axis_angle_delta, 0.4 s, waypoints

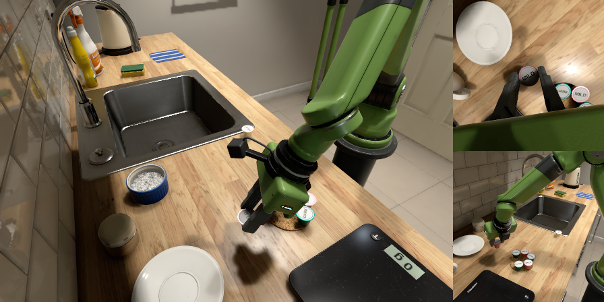R 444 115 71, 38 -18 -91, -44 -90 0, 36. Camera 591 347 457, -33 -69 -64, -89 45 -2

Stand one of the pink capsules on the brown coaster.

position: -7.1 0.5 0.4; rotation: -0.01 0.02 -1.00 16.8; gripper: 3.1
